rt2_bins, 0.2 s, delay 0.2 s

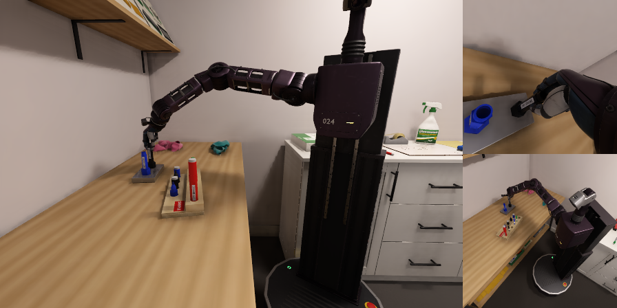R 344 -704 913, 2 -5 -100, -10 -99 5, 14, tips 13 26 104, 20 54 105, 5 52 105, -8 35 50, -18 34 45. Base. Camera 873 139 1146, -77 -58 -27, -60 80 0

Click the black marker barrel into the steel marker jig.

0 128 128 121 128 128 128 253 127 126 129 128 128 128 128 129 129 128 128 127 128 128 128 128 128 128
